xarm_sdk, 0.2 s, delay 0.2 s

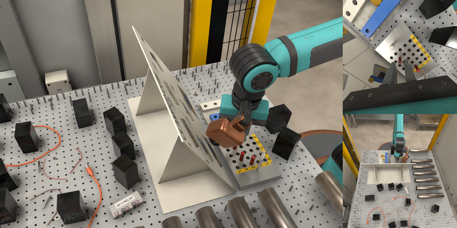R 537 -185 76, 0 0 -100, -67 75 0, 22. Base. Camera 997 151 726, -40 -56 -72, -81 58 0
arm.set_servo_cartesian([537.1, -185.3, 76.0, 179.8, 0.1, -138.2])
arm.set_gripper_position(168)
base.move(0.0, 0.0, 0.0)

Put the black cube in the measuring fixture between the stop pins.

arm.set_servo_cartesian([569.2, -197.0, 184.5, 179.8, 0.1, -137.3])
arm.set_gripper_position(462)
